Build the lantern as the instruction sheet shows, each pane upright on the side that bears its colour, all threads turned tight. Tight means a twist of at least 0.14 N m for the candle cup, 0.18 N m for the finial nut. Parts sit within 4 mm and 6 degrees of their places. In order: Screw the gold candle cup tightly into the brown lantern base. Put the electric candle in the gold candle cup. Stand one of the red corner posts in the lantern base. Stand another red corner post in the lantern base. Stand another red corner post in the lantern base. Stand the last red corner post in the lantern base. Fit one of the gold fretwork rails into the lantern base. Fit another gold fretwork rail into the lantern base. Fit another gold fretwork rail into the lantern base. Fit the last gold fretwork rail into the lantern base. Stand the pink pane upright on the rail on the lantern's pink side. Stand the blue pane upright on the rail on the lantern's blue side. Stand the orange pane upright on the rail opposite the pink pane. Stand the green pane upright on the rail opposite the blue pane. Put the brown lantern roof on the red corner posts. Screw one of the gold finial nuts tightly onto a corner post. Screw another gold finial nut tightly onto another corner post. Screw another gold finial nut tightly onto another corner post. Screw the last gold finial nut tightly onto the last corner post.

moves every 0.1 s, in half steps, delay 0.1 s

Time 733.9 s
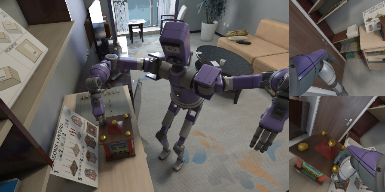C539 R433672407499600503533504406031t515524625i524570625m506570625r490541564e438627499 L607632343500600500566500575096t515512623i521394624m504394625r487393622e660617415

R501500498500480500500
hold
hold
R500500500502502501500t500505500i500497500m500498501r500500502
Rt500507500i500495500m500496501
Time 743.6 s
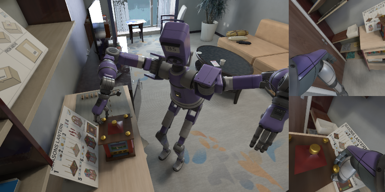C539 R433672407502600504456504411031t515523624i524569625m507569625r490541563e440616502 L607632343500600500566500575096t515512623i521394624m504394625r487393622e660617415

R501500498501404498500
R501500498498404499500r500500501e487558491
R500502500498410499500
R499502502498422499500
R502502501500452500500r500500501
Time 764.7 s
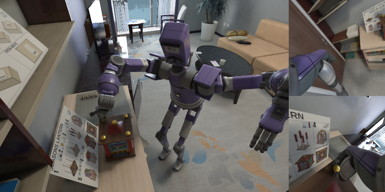C539 R433672406502600496441505581016t510531623i525561625m507564625r490543556e453611461 L607632342500600500566500575096t515512623i521394624m504394625r487393622e660617415

Rt503507498i499497499m500496498
Rt499500500i500501500m501500500
Rt499499500i500502500m500501500
R501500503t500499500i500502500m500502500
Rt500499499i500502500m500503500
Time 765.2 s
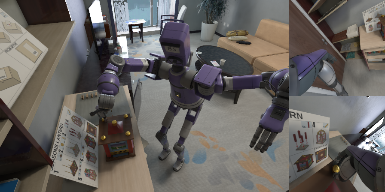C539 R433672407503600496442505581021t509528624i525564625m507565625r490543556e453611461 L607632343500600500566500575096t515512623i521394624m504394625r487393622e660617415

Rt501495499i500505500m500506500r500499502
Rt503494500i499505500m500503500r500499505
Rt505496501r500499505
Rt504499501r500499505
Ri499501501r500499505
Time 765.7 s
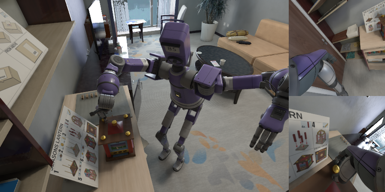C539 R433672407503600496442505581031t513523624i524569625m507570625r490541561e453611461 L607632343500600500566500575096t515512623i521394624m504394625r487393622e660617415

Rr500499505
hold
Rt501500500i500501500
hold
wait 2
R500500500500494500500i500501500
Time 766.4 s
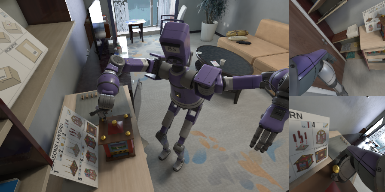C539 R433672407503600496442505581031t515523624i524569625m507569625r490540566e453611461 L607632343500600500566500575096t515512623i521394624m504394625r487393622e660617415

R500500500500470500500
R498500499500442500500i500501500
R498500499500418500500e479480555
R498500499500408500500
R500500500500412500500
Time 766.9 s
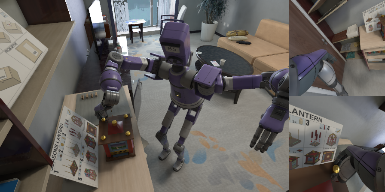C539 R433672407504600498408504539031t515523624i523570625m507569625r490540566e449608471 L607632343500600500566500575096t515512623i521394624m504394625r487393622e660617415

R501502498498424499500e479496559
R501500498498456499500
R500500500500484500500
Ri500499500
hold
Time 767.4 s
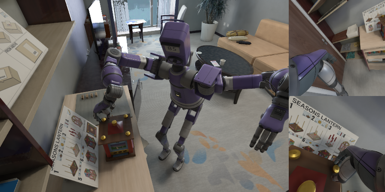C539 R433672407504600500400504504031t515523624i523570625m507569625r490540566e446607479 L607632343500600500566500575096t515512623i521394624m504394625r487393622e660617415

hold
Rt500502500i500498500m499498500
Rt500507500i500493500m499493500
R500500500500502500500t500503500i500497500m500498500
Rt501510498i500496499m500496499r500500499
R498500499500502500500t502522493i499492497m500492496r500500497
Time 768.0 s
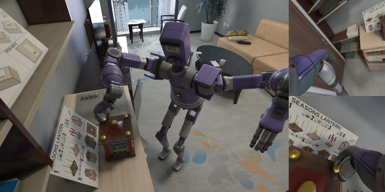C539 R433672407504600500400504505023t515527624i523565625m506565625r490540566e446607479 L607632343500600500566500575096t515512623i521394624m504394625r487393622e660617415

Rt504533487i498486495m499486494
R497500501500502500500t504533486i498485495m499487494r500500497
R497500501500506500500t505533485i498485495m499487494r500500497
R497500501500522500500t505535484i498483494m500485494
R496500500500540500500r500500497
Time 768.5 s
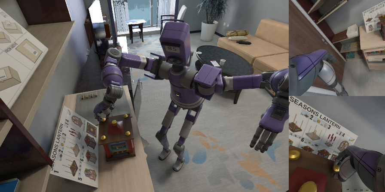C539 R433672407504600499401504512017t514531623i524563624m506562623r490541561e447608478 L607632343500600500566500575096t515512623i521394624m504394625r487393622e660617415

R496500500500558500500t506535484i497483494r500501497
R497500501500568500500e521502450
R499500502500574500500t510535484i497486495r500501497
R498500504500572500500t513533485i497487495r500501498
R499500502500566500500t516532486i497489496m498485493
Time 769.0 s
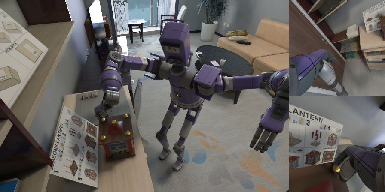C539 R433672407503600497423505564015t505531622i524560624m508564624r490542557e451610466 L607632342500600500566500575096t515512623i521394624m504394625r487393622e660617415

R501500503500554500500t518530487r500501499
R500500500500532500500t520529488m499488494
Rm499489495
Rt518528489i498486495m499491497
Rt514529488i498485495
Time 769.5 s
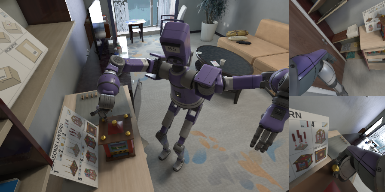C539 R434672407503600496442504582016t513531623i523563625m505561624r490543556e453612461 L607632343500600500566500575096t515512623i521394624m504394625r487393622e660617415

Rt510523492i498488496m500493497
Rt503508498i499496499m500498499
Rt499500500i499500500m500500499
Rt499499500i500501500m500501500
R496500498t500499500i500502500m500502500
Rt501499500i500503500m501502500
Rt502495500i500506500m501505500r500499502
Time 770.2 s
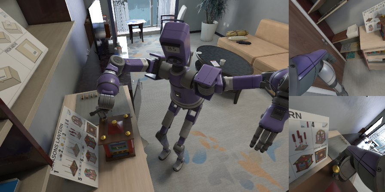C539 R433672407502600496442504582021t511528624i523565625m505563624r490543556e453612461 L607632343500600500566500575096t515512623i521394624m504394625r487393622e660617415

Rt503495500m501507501r500499505
Rt503496500i501505500m500507501r500499505
Rt502499500i501504500m500503501r500499506
Ri501503501r500499505
Rr500499504
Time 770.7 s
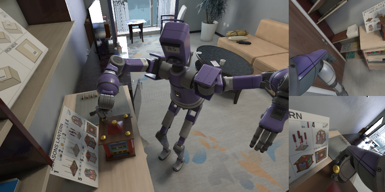C539 R433672407502600496442505581033t514523624i524571625m506570625r490541562e453612461 L607632343500600500566500575096t515512623i521394624m504394625r487393622e660617415

Ri500502501r500499503
hold
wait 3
R500502500501494498500
R500502500500470500500e495486518
R498502499500442500500i500501500
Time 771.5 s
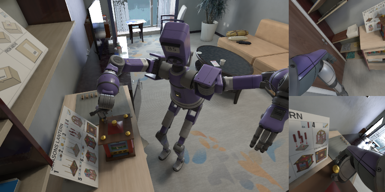C539 R433672407503600497439504579033t514523624i524572626m506570625r490540566e453611462 L607632343500600500566500575096t515512623i521394624m504394625r487393622e660617415

R498502499500418500500
R498502499498406499500e473486567
R498502499498408499500
R501502498500426500500
R501502498500456500500i500499500
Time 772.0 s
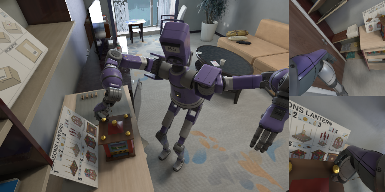C539 R433672407504600499402504517033t514523624i524573625m506570625r490540566e447608478 L607632343500600500566500575096t515512623i521394624m504394625r487393622e660617415

hold
hold
hold
hold
Rt501504501i500494500m500495501
Rt501510501i500489500m500490501
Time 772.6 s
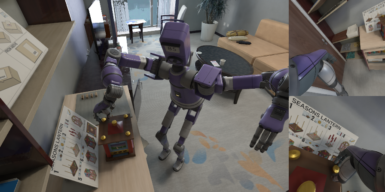C539 R433672407504600499400504504032t515524624i524572626m506569625r490540566e446608480 L607632343500600500566500575096t515512623i521394624m504394625r487393622e660617415

R500502500501502498500t500503500i500495500m500498500
Rt501510498i499495499m500496498r500500499
Rt502522492i499492497m500492495r500500497
R498500499500502500500t504534485i498485494m499485493
R498500499t504535484i498484494m499485493r500500497
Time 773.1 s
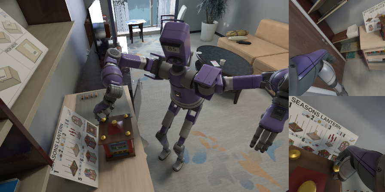C539 R433672407505600500400505505018t515530624i523563625m506563624r490540564e446608479 L607632343500600500566500575096t515512623i521394624m504394625r487393622e660617415

R496500498500506500500t505536484i498483494m499484493r500500497
R496498498500522500500m500484493e509494482
R497498501500542500500t506536483r500500497
R497500501500560500500t506535483r500501497
R497500501500570500500t507534485i497485495m499485494
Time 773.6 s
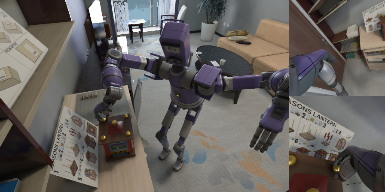C539 R433672407505600498407505537016t510531623i525561624m507563624r490541559e448608473 L607632343500600500566500575096t515512623i521394624m504394625r487393622e660617415

R497500501500572500500t510532486i497487495m499485494r500501497e521506450
R499498502500572500500t513530488i497489496r500501498
R499500502500564500500t515528489i497491497m499486494
R500500500500552500500t517526490i497492497r500501499
R498498499500532500500t518525491m499489495r500501499
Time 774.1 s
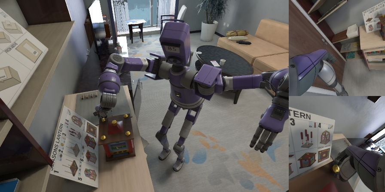C539 R433672407503600497437505578016t506531623i525562625m507561624r490542557e452611462 L607632343500600500566500575096t515512623i521394624m504394625r487393622e660617415

Rt519523492m499491496r500501499
hold
Rt512524491
R496500498t508519494i498491497m499493497
Rt502507498i499497499m500497499
Rt499499500i500501500m501500500
Rt500499500m501501500
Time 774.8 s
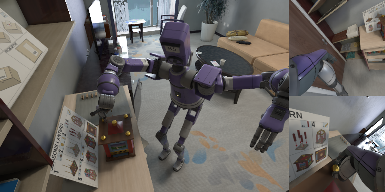C539 R433672407503600496442505581019t513529624i523564625m506562625r490543556e453612461 L607632343500600500566500575096t515512623i521394624m504394625r487393622e660617415

Rt501499500i500502500m500502500
R496500498500500500500t501498500i500502500m500502500
Rt501495500i500506500m500505500r500499502
Rt502495500i500504500m500506500r500499505
Rt502497500r500499505
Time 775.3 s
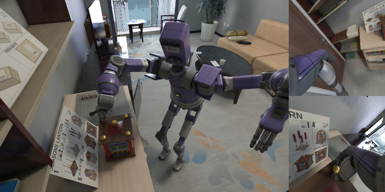C539 R433672407503600496442505581030t514524624i523569625m507567625r490542558e453612461 L607632343500600500566500575096t515512623i521394624m504394625r487393622e660617415

Rt501500500r500499505
Rr500499505
Rr500499505
hold
hold
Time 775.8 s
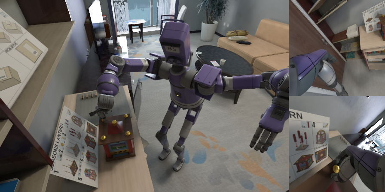C539 R433672407503600496442505581031t515523624i524569625m507570625r490540566e453612461 L607632343500600500566500575096t515512623i521394624m504394625r487393622e660617415

Ri501501501
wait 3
R500502500500494500500
R500502500500470500500
R499502497500440500500e487482534
R498502499498414499500i500501500
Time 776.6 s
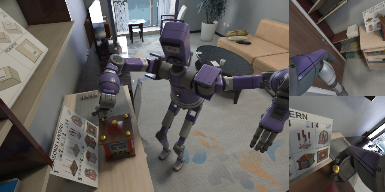C539 R433672407503600497426504567031t515523624i524570626m507570625r490540566e452610465 L607632343500600500566500575096t515512623i521394624m504394625r487393622e660617415

R498502499498400499500
R499502497500396500500i500501500e472490578
R501502498500396500500
R501502498500394500500e474506588
R501502498499396497500
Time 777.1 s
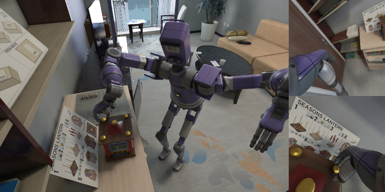C539 R433672406504600501402504479032t515523624i524570626m507570625r490540566e444608485 L607632343500600500566500575096t515512623i521394624m504394625r487393622e660617415

R501502498499396497500
R500502500500396500500e482532572
R500502500500408500500
R500502500498424499500
R500500500498454499500
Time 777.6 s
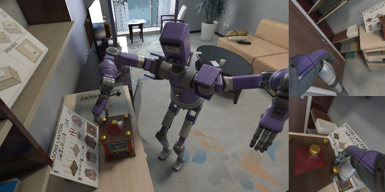C539 R433672406502600504452504412032t515523624i524571626m507570625r490540566e440616501 L607632343500600500566500575096t515512623i521394624m504394625r487393622e660617415

Ri500499499
hold
Ri500499500
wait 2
Rt500505500i500496500m500495500
Rt500511500i500495500m500490500
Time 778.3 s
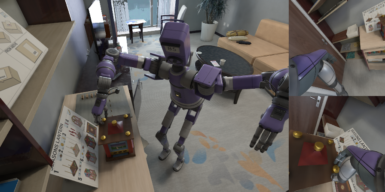C539 R433672406502600503458504409027t515525624i524568625m507568625r490540566e440617502 L607632343500600500566500575096t515512623i521394624m504394625r487393622e660617415

R500502500500502500500t500510500i500495500
Rt500498500i500495500m500496500
Ri500495500m500501500
Rt501510497i499497499m499496498
R500500500500502500500t502526493i498492497m499489496r500500498
